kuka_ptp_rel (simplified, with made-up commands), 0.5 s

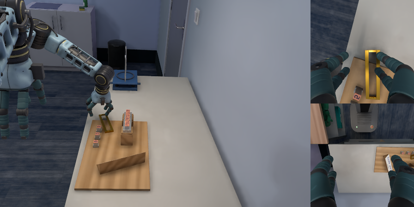R joints 116 26 -78 119 123 -98 8, 283 -32 402, 0 0 -100, 0 100 0, 112, tips 19 -66 131, 19 66 131, -19 66 131, -19 -66 131. L joints 77 78 -106 93 74 -76 -144, 377 504 62, -17 25 -95, 96 26 -10, 54, tips 19 36 131, 19 -35 131, -19 -35 131, -19 35 131. Torso joints 758. Camera 508 -535 746, 11 85 -52, 99 -8 8

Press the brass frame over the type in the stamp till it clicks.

L: PTP_REL {A1 -2.70, A2 -0.10, A3 2.04, A4 -3.33, A5 9.88, A6 11.10, A7 -2.17}
L: GRIP(51.0)
L: SET_thumb({thumb_x 0.0, thumb_y 0.7, thumb_z 0.5})
L: SET_index({index_x 0.0, index_y -4.5, index_z 0.6})
L: SET_middle({middle_x 0.0, middle_y -4.6, middle_z 0.6})
L: SET_ring({ring_x 0.0, ring_y 4.6, ring_z 0.6})
